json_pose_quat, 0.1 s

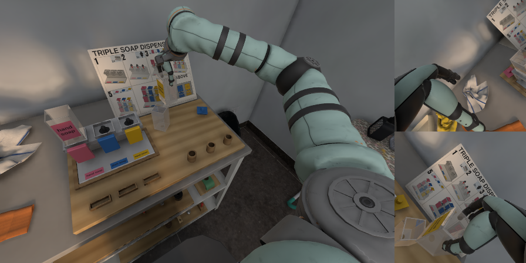R 607 -223 1082, 5 -5 -100, 99 14 5, 31, tips 13 9 104, 13 67 105, 5 37 54. L 498 262 1241, 0 0 -100, -100 0 0, 81, tips 13 10 103, 18 -89 104, 3 -90 105. Base. Head -31 41. Camera 131 -43 1368, 55 -39 -74, -51 -86 7
{"right": {"position": [0.607, -0.223, 1.082], "rotation": [0.035, 0.657, 0.753, 0.001], "gripper": 0.031, "thumb": [0.013, 0.009, 0.104], "index": [0.013, 0.067, 0.105], "middle": [0.005, 0.037, 0.054]}, "left": {"position": [0.498, 0.262, 1.241], "rotation": [0.000, -0.707, 0.707, 0.001], "gripper": 0.081, "thumb": [0.013, 0.010, 0.103], "index": [0.018, -0.089, 0.104], "middle": [0.003, -0.090, 0.105]}, "base": [0.000, 0.000, 0.000], "head": [-0.541, 0.724]}

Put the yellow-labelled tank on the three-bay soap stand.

{"right": {"position": [0.599, -0.199, 1.086], "rotation": [0.043, 0.568, 0.822, 0.008], "gripper": 0.016, "thumb": [0.014, 0.030, 0.101], "index": [0.015, 0.047, 0.101]}}
